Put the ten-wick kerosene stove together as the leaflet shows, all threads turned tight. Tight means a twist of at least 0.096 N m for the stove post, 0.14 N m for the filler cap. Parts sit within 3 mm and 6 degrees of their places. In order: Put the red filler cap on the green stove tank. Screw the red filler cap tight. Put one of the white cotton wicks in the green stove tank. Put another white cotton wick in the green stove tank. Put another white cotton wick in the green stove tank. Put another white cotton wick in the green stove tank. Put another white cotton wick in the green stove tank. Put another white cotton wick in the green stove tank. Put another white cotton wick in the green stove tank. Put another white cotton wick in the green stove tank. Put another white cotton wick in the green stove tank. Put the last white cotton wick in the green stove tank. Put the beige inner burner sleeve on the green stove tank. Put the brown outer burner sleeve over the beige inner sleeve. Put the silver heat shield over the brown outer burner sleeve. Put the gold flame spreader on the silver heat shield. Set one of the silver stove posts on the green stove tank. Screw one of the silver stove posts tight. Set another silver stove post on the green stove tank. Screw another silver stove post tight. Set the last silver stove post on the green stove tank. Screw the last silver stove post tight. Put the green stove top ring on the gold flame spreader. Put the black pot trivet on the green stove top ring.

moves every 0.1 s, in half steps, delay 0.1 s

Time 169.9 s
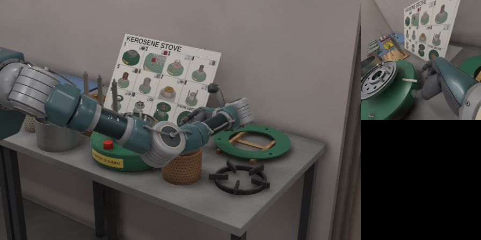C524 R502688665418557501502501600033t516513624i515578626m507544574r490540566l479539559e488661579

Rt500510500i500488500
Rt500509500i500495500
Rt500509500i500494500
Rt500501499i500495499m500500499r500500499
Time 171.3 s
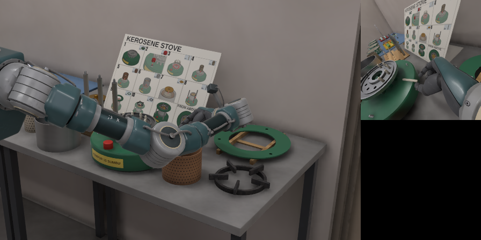C524 R501689665418558501501500600009t515529624i515564626m506544574r490540566l479539560e487662579

R480510499502498500500
R484510499
R486508499500498500500
R490506500
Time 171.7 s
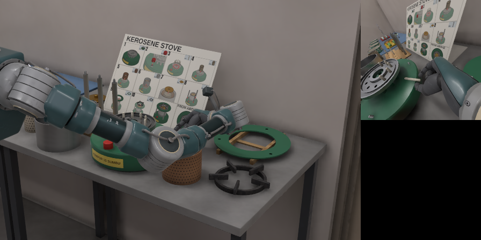C524 R498691664418558501500499600009t515529624i515564626m506544574r490540566l479539560e487663577

hold
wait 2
Rt500505500i500495500
hold
Ri501494500
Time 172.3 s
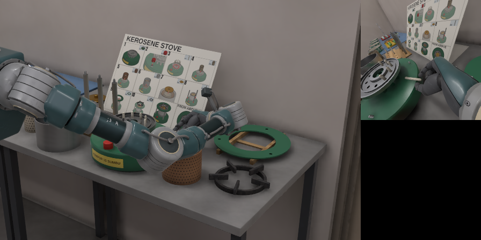C524 R498691665418558500500500600006t515532624i515561626m506544574r490540566l479539560e486664577

Rt500504500i501494500
Rt500504500i501494500
Rt500504500i501494500
Rt500501500i500497499
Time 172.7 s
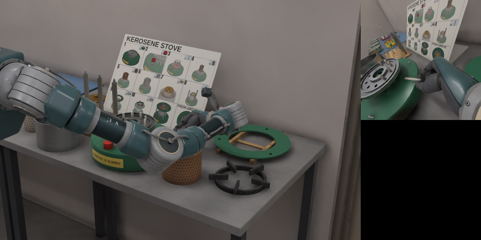C524 R498691665418558500500500600000t515536625i516556626m506544574r490540566l479539560e486664577

Rt501505498i501493497m500500498r500500498l500500498
Rt501506498m500500497r500500497
Rt501508498i501493498m500500497r500500497l501500497
Rm500500497r500500497
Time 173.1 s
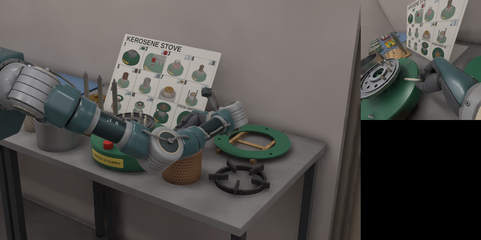C524 R498691665418558500500500600000t515536624i516554625m506544572r490540564l479539558e486664577

Rm500500497r500500497l501500498
Rm500500497r500500497l500500498
hold
Rm500500497r500501498l500501498
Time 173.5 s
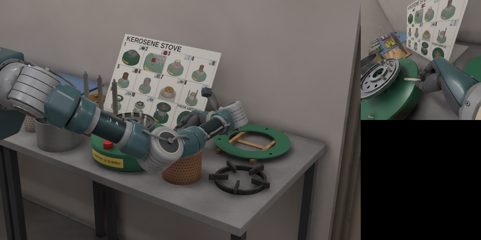C524 R498691665418558500500500600000t515536625i516555626m506544568r490540560l479539555e486664577

R496492500
R496478500502498498500
R498462506504496492500
R499450516509490482500
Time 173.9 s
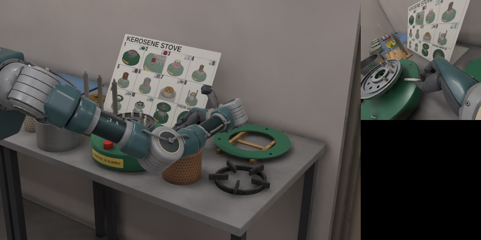C524 R498687665420559500499498600000t515536625i516555626m506544566r491541559l479540554e487662577

R499446522515486475500
R497452524517484471500
R497462526517484471500
R497468526517484469500
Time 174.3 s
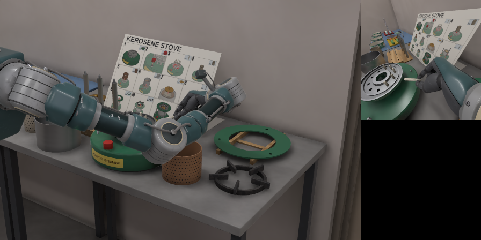C524 R498677670433574499486488598000t515536625i516555626m506544566r491541559l479540554e489657581

R497470524519486469500e510478512
R497470522519486471500
R493474518517484471500
R487474514517484469500
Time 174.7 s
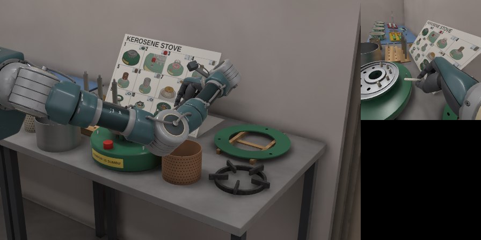C524 R499671675452587504471480594000t515536625i516555626m506544566r491541559l479540554e490654584

R484474505517484469500
R480474499517484469500
R476476495517484471500
R472476487517484471500
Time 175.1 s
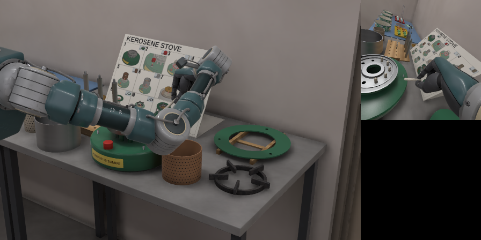C524 R496666676472595511456477587000t515536625i516555626m506544566r491541559l479540554e491653581

R467476481517484471500
R463476477519484471500
R459476470517484471500
R455478462517484471500
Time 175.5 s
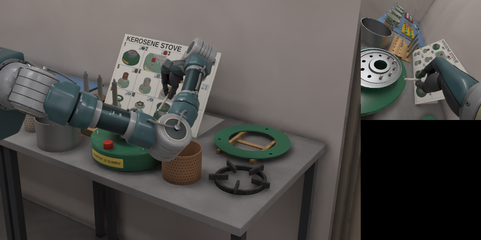C524 R490660672492597522441478577000t515536625i516555626m506544566r491541559l479540554e492654573

R450478458517484471500
R448480454517484471500
R446484450517484471500
R446488450517484471500e503486432
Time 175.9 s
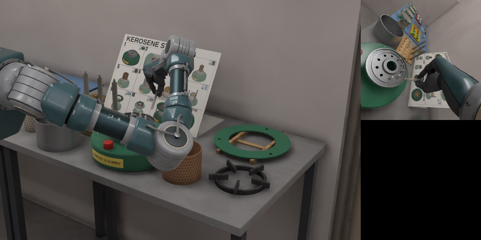C524 R480655662511593535428483567000t515536625i516555626m506544566r491541559l479540554e493654560

R446496450517484471500e499488434
R446508450515484471500e493492432
R452526456513486476500
R465546469511488482500
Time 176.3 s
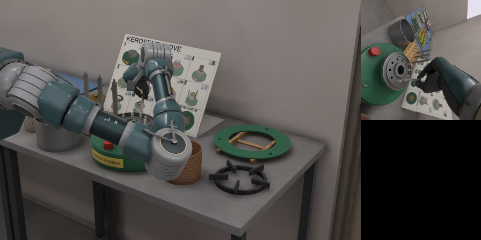C524 R470656652525584548418492557000t515536625i516555626m506544566r491541559l479540554e492652545

R481554483506492490500
R490544494
R496528498
R498512500
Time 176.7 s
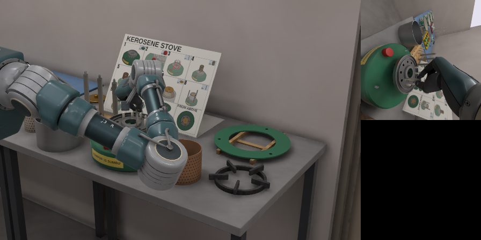C524 R468665650527582551416494554000t515536625i516555626m506544566r491541559l479540554e489653539

hold
hold
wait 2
R500502500
R504504500504500498500
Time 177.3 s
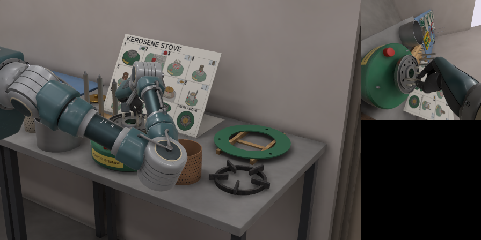C524 R468666650527582551416494554000t515536625i516555626m506544566r491541559l479540554e489653539

R506506500
R504506500504500500500
R502506500
R500506500502500500500
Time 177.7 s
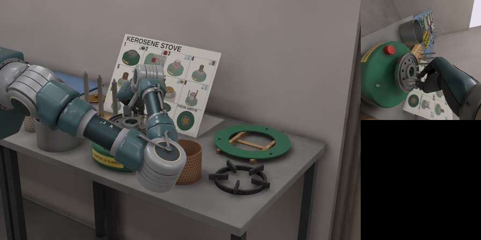C524 R470667650527580553416493554000t515536625i516555626m506544566r491541559l479540554e488653537

R498508500
R496508500
R496510500
R498510500
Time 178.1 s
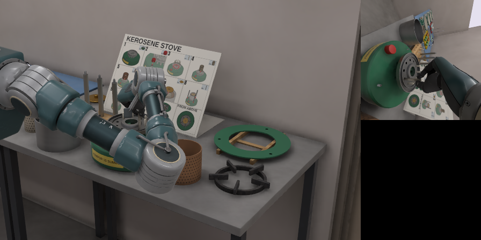C524 R470668650528580553416492554000t515536625i516555626m506544566r491541559l479540554e488653536

R498512500
R498512500
R496512500
R498512500
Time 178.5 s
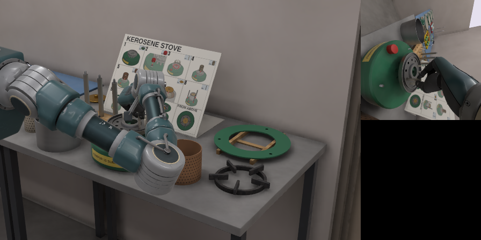C524 R470671650528580553416492554000t515536625i516555626m506544566r491541559l479540554e487654536

R498512500
R498510500
R496510500
R496512500
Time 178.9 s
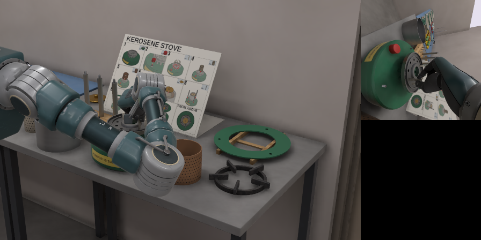C524 R470673650528580553416493554000t515536625i516555626m506544566r491541559l479540554e487654535

R498512500
R498512500
R498510500
R498510500
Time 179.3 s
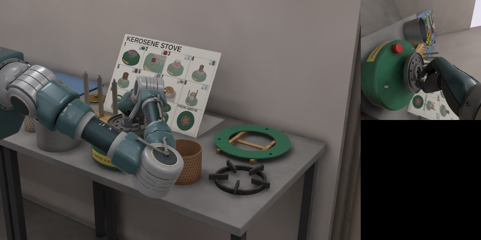C524 R470675650528580553416493554000t515536625i516555626m506544566r491541559l479540554e487655534

R498508500
hold
hold
hold
Rt500504499i500496499
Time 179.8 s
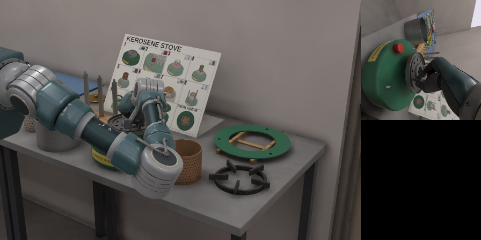C524 R470676650528580553416493554000t515536625i516555626m506544566r491541559l479540554e486655534

R498502500t500499500i500499500
Ri500501500
R498500500t500498500i500501500
R498488500t500498500i500502500
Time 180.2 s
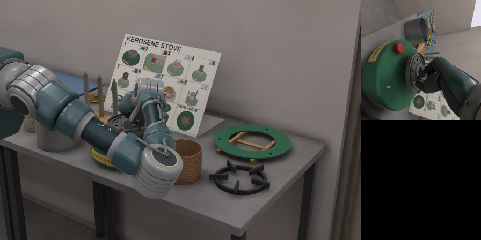C524 R470676650528580553416493554001t515534625i516556626m506544566r491541559l479540554e486655534

R498470500t500497500i499503500
R498450500t500493500i499509499m500500502r500500502l500500502
R498440500t500496500i499508499m500498504l500500503
R498448500m500498504
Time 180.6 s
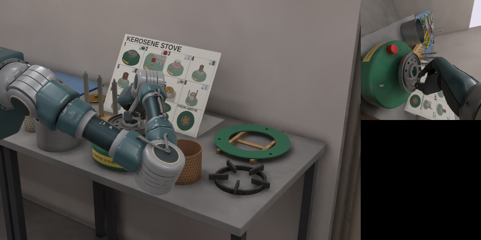C524 R470666650528580554416492554009t515529625i515563625m507543568r491541561l479540555e488652536

R498466500i500502500m500499504r499500502
R498484502l500500502
Rm500500502r500500502
Rm500501502r500500502
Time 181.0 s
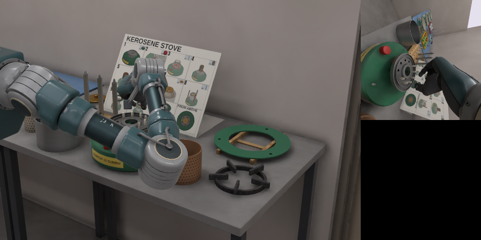C524 R470662650527580554416492554010t515529625i515565625m507542572r490541563l478540558e490651538

Rr500500502l500499501
Rr500500502
Rm500501501 B500506500
Rl501500501 B499515500
B499527500
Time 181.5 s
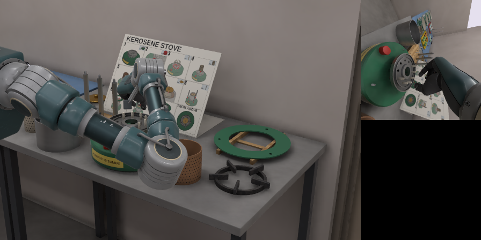C524 R468662652527580554416492554011t515529625i515565625m507543574r490541565l478539559e487651540

Rl501500501 B499538500
R496500500r500499501 B499547500
B498554500
B498560500
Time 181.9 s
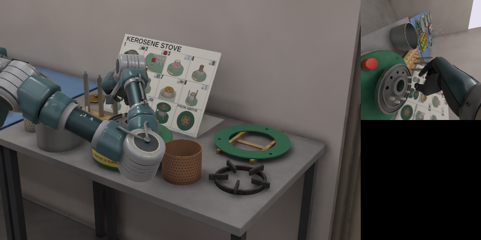C524 R452662662527580554416492554011t515529625i515565625m507543574r490540566l479539560e472651550

B497564500
B497566500
B497567500
B498566499
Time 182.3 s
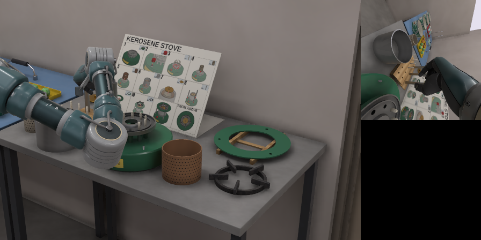C524 R431662676527580554416492554011t515529625i515565625m507543574r490540566l479539560e454651562

B498563499
B498558500
B498551500
B499543500
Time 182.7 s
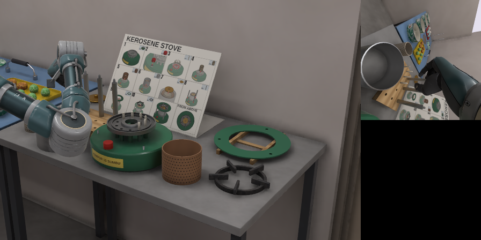C524 R407662692528580553416492554011t515529625i515565625m507543574r490540566l479539560e427651580

B499534500
B499524500
B500513500
hold
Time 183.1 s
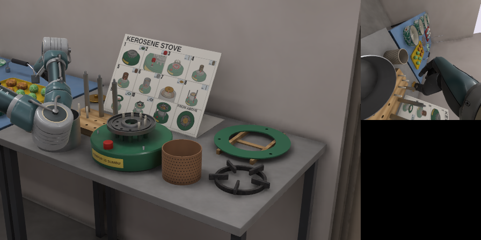C524 R398661699528580553416493554011t515529625i515565625m507543574r490540566l479539560e417651586

hold
hold
hold
hold
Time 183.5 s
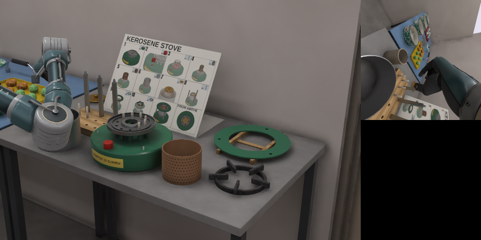C524 R398662698528580554416492554011t515529625i515565625m507543574r490540566l479539560e418651586

R496498506498506504500 B500500500
R496496512496514508500
R497500518494522512500
R495506522491528514500
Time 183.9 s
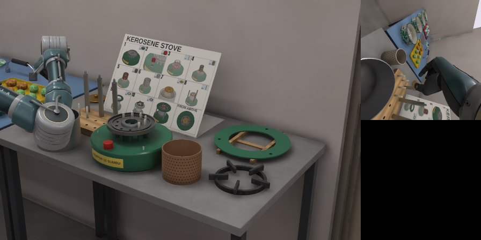C524 R398661700528583549422490562011t515529625i515565625m507543574r490540566l479539560e418653590

R495510524489530516500
R493512524489532516500
R495512524491532516500
R495512524491530516500
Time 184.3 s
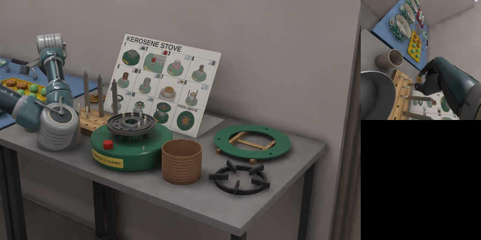C524 R397664705527590535440487579011t515529625i515565625m507543574r490540566l479539560e418657598

R495512524489530516500
R495512524489532516500
R495514524489532516500
R497516524491530516500
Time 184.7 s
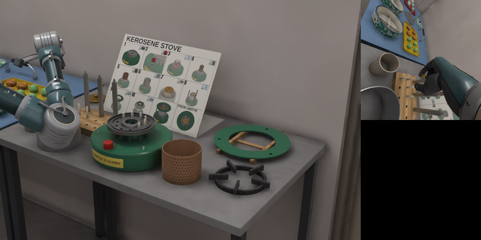C524 R397667710522595522462488591011t515529625i515565625m507543574r490540566l479539560e417661608

R497518524491530516500
R497518524489530516500
R495518524489530516500
R495520524491532518500
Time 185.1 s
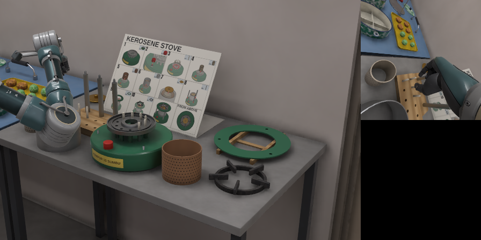C524 R396671715514598511484492598011t515529625i515565625m507543574r490540566l479539560e415664617

R495526524491532518500
R497530522491530516500
R497538520491526514500
R497546516492520510500
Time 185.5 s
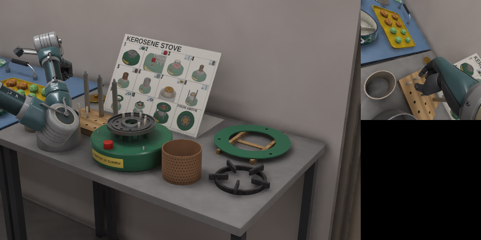C524 R395677719502600502507498600011t515529625i515565625m507543574r490540566l479539560e412668623

R498542510496512506500
R498530502
R496516500
hold
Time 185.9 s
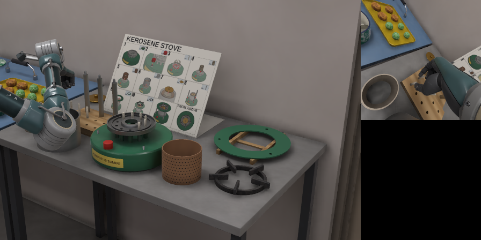C524 R395684721500600500512500599011t515529625i515565625m507543574r490540566l479539560e410670623

hold
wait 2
R502508498
R506516496
R506526496
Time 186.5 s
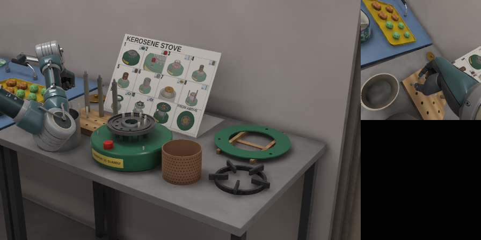C524 R396685720500600500512500599011t515529625i515565625m507543574r490540566l479539560e410671622

R504532496
R502528498
R500520498
R498510500
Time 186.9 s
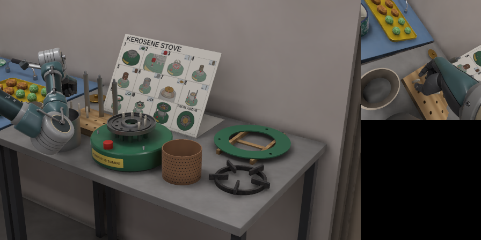C524 R397691720500600500512500599011t515529625i515565625m507543574r490540566l479539560e409672619

hold
hold
Rt500504500i500497500
Rt500506500i500495500
Rt500506500i500495500
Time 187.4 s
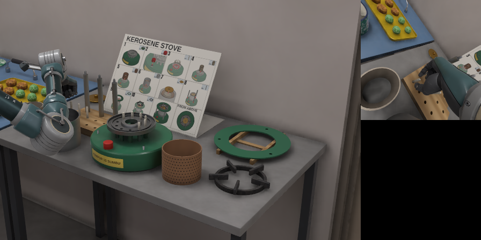C524 R397691720500600500512500599006t515532625i515562626m507543574r490540566l479539560e409672619

Rt500506500i500495500
Rt500506500i500495500
Rt500506500i500495500
Rt500502499i500498499
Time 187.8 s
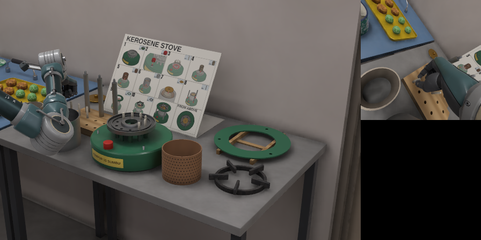C524 R397691720500600500512500599000t515537625i516558626m507544574r490540566l479539560e409672619

Rt501506498i501494498m500500499r500501498l500500499
R496500500t501506497i501493497m500500497r500500497l500500497
R496486500t501507498i501493498r500500497
R498470498m500500497r500500497l500500497
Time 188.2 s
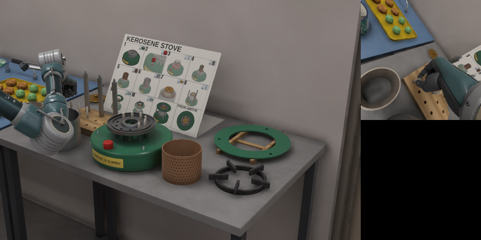C524 R397690720500600500512500599000t515538624i516557625m507544572r490540564l479540557e409672620

R504458494m500500497r500500497
R513450484500498498500m500500497r500500497l500500498
R529448467500494500500
R548450450500492500500m500500497r500501498l500501498
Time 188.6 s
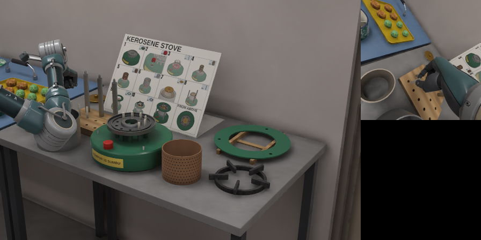C524 R400680716500600500510500599000t515538625i516557626m507544568r490540560l479540555e413667618

R561454436502488500500
R565458430502486500500
R567462429502488500500
R569464429502488500500
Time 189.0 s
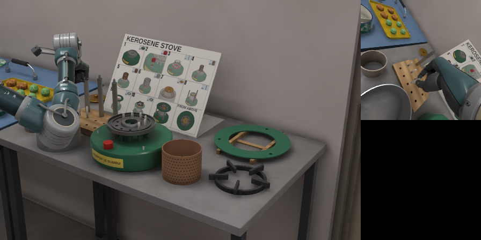C524 R415670702500600502502498600000t515538625i516557626m507544566r490541559l478541554e418659603

R569468429500486500500
R571470429500486500500
R569472431500486500500
R567474431502488500500
